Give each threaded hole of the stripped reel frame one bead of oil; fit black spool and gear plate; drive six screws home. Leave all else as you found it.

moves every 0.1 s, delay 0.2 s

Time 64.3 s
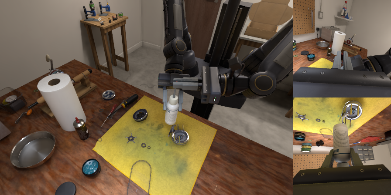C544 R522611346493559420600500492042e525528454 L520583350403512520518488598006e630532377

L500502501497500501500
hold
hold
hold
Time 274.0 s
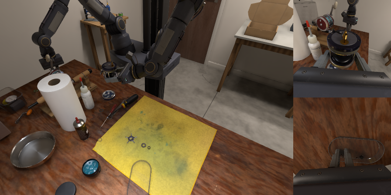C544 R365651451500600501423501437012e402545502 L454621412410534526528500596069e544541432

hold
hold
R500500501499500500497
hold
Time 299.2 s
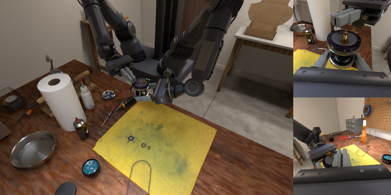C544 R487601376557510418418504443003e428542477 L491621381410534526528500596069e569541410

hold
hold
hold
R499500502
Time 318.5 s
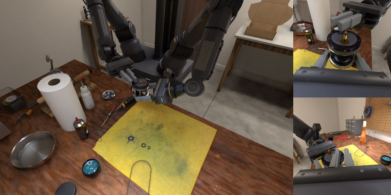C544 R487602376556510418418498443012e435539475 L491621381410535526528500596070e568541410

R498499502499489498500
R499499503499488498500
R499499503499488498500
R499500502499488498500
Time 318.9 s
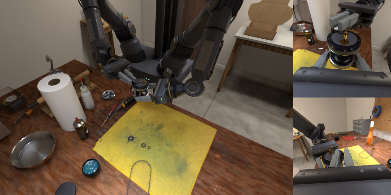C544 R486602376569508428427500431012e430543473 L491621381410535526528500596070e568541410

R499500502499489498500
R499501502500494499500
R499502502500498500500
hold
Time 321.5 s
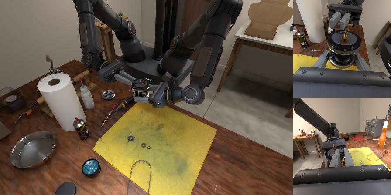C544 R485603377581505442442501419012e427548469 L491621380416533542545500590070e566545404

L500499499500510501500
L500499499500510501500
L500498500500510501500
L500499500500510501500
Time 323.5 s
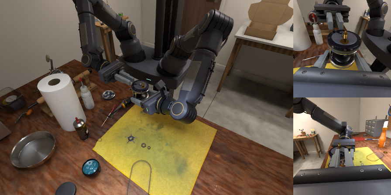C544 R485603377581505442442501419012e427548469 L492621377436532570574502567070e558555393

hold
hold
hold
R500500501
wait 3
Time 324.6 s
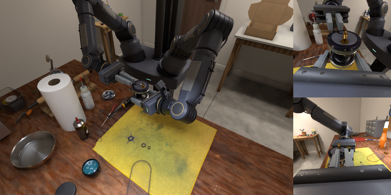C544 R485603377582504443443500418013e427548468 L492621377436533570574502567070e558555393

L500498502500501501500
hold
R500500502500500500497
hold
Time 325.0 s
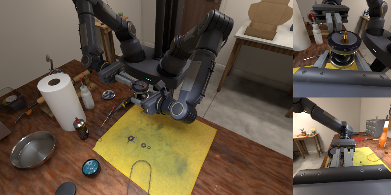C544 R485604377582505443443500418009e427548468 L492622377436532570574502567070e558556393

R501500502500500500497
hold
L499498501
hold
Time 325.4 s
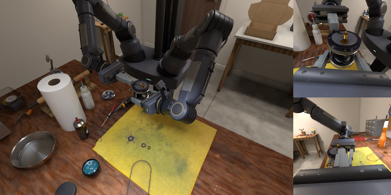C544 R485604376581505442442501418000e427548468 L492621377436532570575502566070e558556392

hold
R501494502501500502510
R502489501503501504511
R504489500507503507500
R503492499510505511518
R503493498511506513500
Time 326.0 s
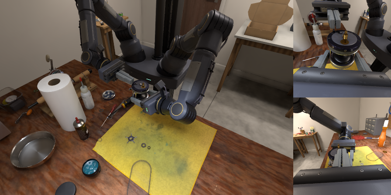C544 R486601376580511442441501419009e429546470 L491621377436532570575502567070e558556392

R503493498511506514508
R503493499511506513500
R502493499511507513508
R502492499511507513500
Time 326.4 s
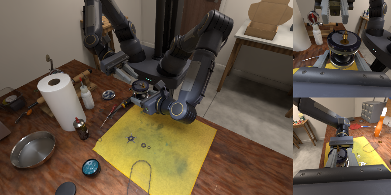C544 R487599375571535439434502425027e438537477 L492621377436532570574502567070e558556392

R502493500510506512500
R500495500506504508500
R499498501503502503500
R499500502
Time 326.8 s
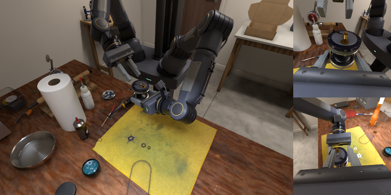C544 R489596374557556440428500431035e450531481 L492621377436532570574502567070e558556392

hold
hold
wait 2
R500499502
hold
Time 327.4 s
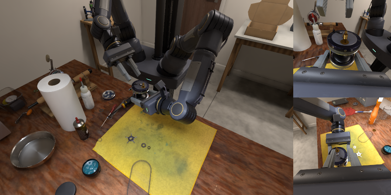C544 R488596374556558441427501432035e452531481 L492621377436532570574502567070e558556392

hold
R487486512498498503500
R475474521497494507500
R474477524495490513500
R479487521494487518500 L502499500500499500500
R484493518493484519500 L513503491500497499500
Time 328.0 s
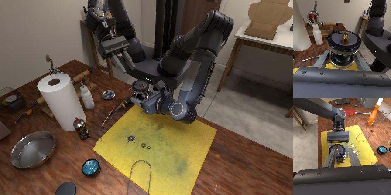C544 R482589379555560442431493428035e451529487 L492621377436532570574502567070e558556392

R486495517493483519500 L524507482500494497500
R486496517494483519500 L529508478500492497500
R487495517495483518500 L530508478500492497500
R486495518495482518500 L530508478499493497500
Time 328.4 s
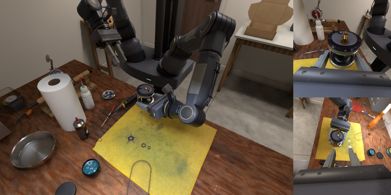C544 R475587387550569447455468416035e449527494 L498624372433534566570500571070e560557392

R485496518495482518500 L529509478499493498500
R485495518495481517500 L530508478500492498500
R486496517496481516500 L530508478500492498500
R486496517496481516500 L529508478500492498500
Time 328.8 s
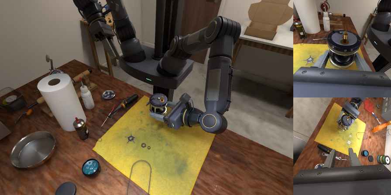C544 R468585394543578454489454412035e448526498 L511628362427537558562498579070e565560391

R485495518497480516500 L529509478500492498500
R485495518497479515500 L528510479500491497500
R485495517497479514500 L526511480500490497500
R486495518498479514500 L518515485500488496500
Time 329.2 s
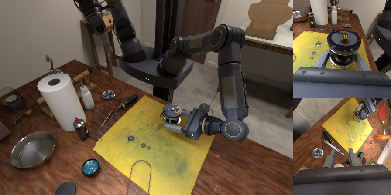C544 R462583401536585462527451417035e447526501 L524632351422539549552496586070e570565389

R486495518499478514500 L511519490500487495500
R485495518499478514500 L504521495500486495500
R485496518499478513500 L501520497500486496500
R485495518500477512500 L499516499500490498500
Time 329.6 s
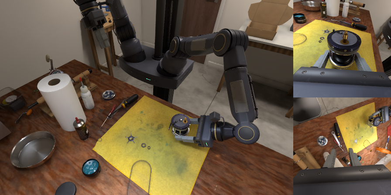C544 R456581408529591470561458433035e445525504 L531640345417544534535493593070e574568388

R485495518501477512500 L499511500500496499500
R485495517501477511500 L500505501
R486495518501477510500
R486494518502477510500 L500498502
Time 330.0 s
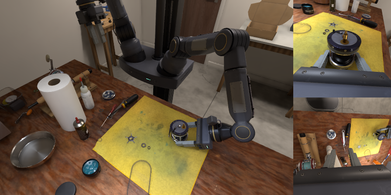C544 R450579415521595478586472459035e444525506 L531647344415547525524492597070e575568389

R485494518502476510500
R485495518503476509500
R486495518503476508500
R486495518504476508500
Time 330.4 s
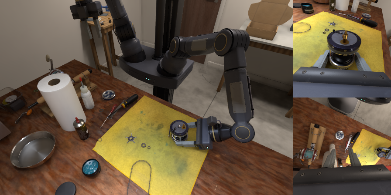C544 R444577422513598487599486492035e443526507 L531647344415547525524492597070e575568389

R485495518504475508500
R485494518505475507500
R486494517505477506500
R491497511503486504500
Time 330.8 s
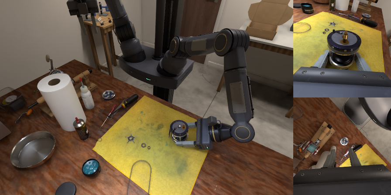C544 R437575429504600496596497527035e442526509 L531647344415547525524492597070e575568389

hold
hold
hold
hold
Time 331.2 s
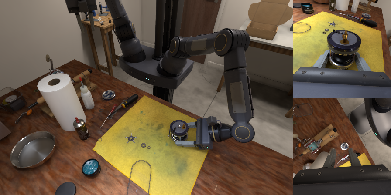C544 R434574432500600500590500543035e442526510 L531647344415547525524492597070e575568389

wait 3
L500499501499499500524
hold
L500498502500500500500
hold
R499500501
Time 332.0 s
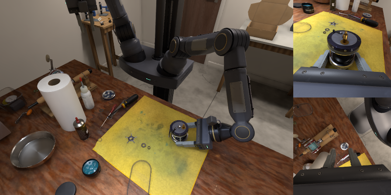C544 R434574432500600500590500543035e442526510 L531647344415547524523492597076e575567389

hold
hold
hold
L517488496
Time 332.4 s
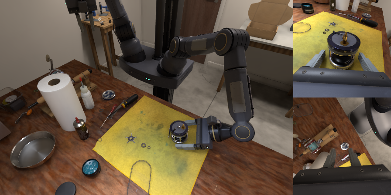C544 R434574432500600500590500543035e442526509 L531647344415547524523492597094e575567389

L534476491
L534465492
L521458496499501500497
L504454500495503499500
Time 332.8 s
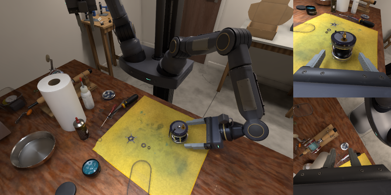C544 R434574432500600500590500543035e442526509 L541640341415548524523492597094e577567390

L488458505490505497500
L471470510484509494500
L459484514479512492500
L453492515478514491497
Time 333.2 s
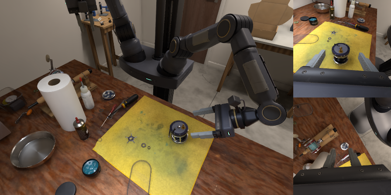C544 R434574432500600500590500543035e442526510 L540623342418553523528501596090e577558396

L453495515477516490500
L454496515478517490497
L454495515479518490500
L455496515481518490497
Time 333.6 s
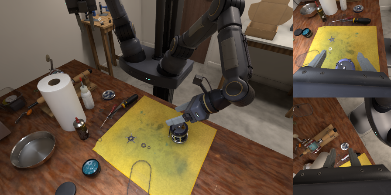C544 R434574432500600500590500543035e442526509 L521620347432570520551526582084e569545405

L453495516482520489500
L454495515483520489497
L455495515484521489500
L454495515485522488497
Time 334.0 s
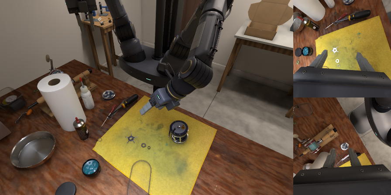C544 R434574432500600500590500543035e442526509 L501618353449585515575536555078e561538411

L454495515486522488500
L455495515488522488497
L456495515489523488500
L456494514490523487497
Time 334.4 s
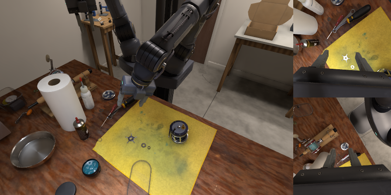C544 R434574432500600500590500543035e442526509 L481616359469595509594529519072e550537411

L456495514491524487500
L458502514493523487497
L462512512495520488500
L476528508497513493497
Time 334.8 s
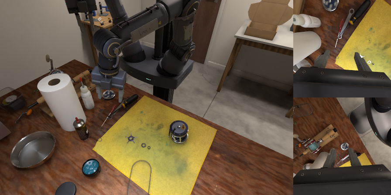C544 R434574432500600500590500543035e442526510 L461614365490599502598510482066e532540410

L490539504499506497500e485515490
L500528501500501500497
L501510500
L501500501500500501497
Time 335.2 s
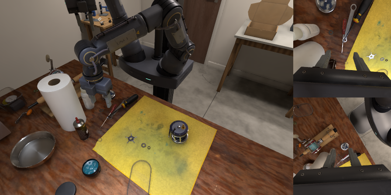C544 R434574432500600500590500543035e442526510 L452627368501600500594499466060e518547407

L501499501500500500500
L501499501500500500497
hold
L501499501500500500497
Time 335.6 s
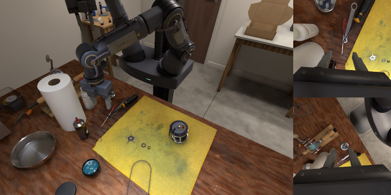C544 R434574432500600500590500543035e442525510 L452628368500600500594500466054e518548406

hold
L501499500500500500497
hold
L501500501500500500497
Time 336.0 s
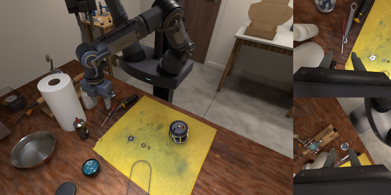C544 R434574432500600500590500543035e442525510 L452628368500600500594500466048e518548406

hold
L501499501499500500497
hold
L500499501500500500497
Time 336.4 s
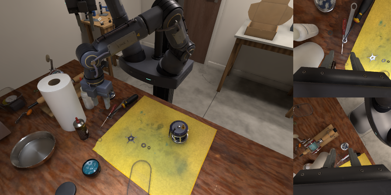C544 R434574432500600500590500543035e442525510 L453628368500600500594500466042e518548406

hold
L501500501500500500497
hold
L501499500500500500497
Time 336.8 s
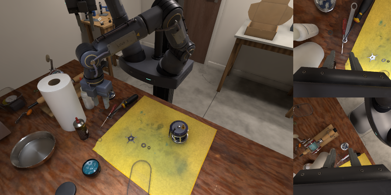C544 R434574432500600500590500543035e442525510 L452628368500600499594500466036e518548406

hold
L501499501500500500497
hold
L500499501500500500497
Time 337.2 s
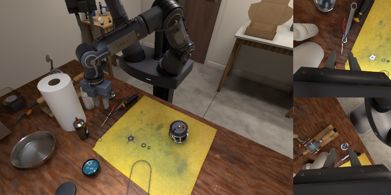C544 R434574432500600500590500543035e442525510 L452628367500600499594500466030e518548406

hold
L501500501500500500497
hold
L501499501500500501497
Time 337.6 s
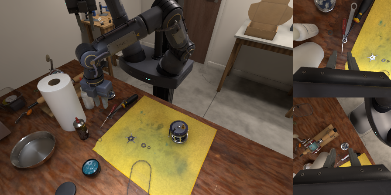C544 R434574432500600500590500543035e442525510 L452628368500600500594500466024e517548406

hold
L501499501500500500497
hold
L500503499500500500495
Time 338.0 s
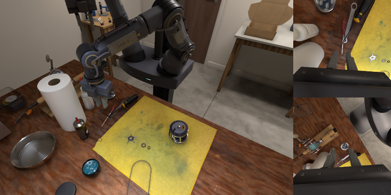C544 R434574432500600500590500543035e442525510 L453628368499600500594500466018e518548406

L498521493
L497539487
L496545487500499500500
L497538490
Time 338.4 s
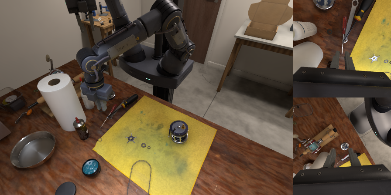C544 R434574432500600500590500543035e442525510 L452634366500600500594500466014e517550405

L499529495
L501520499
L501509501
hold
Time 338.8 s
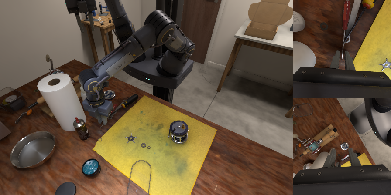C544 R434574432500600500590500543035e442525510 L451650362500600500594500467014e512558400

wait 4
L502500500
hold
hold
hold
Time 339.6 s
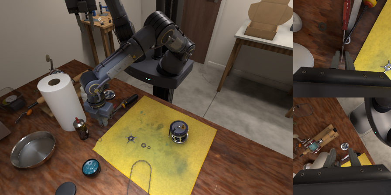C544 R434574432500600500590500543035e442525510 L451651362500600500594500467014e511559400

L500499501499500500486
hold
L501499501500500500500
hold
hold
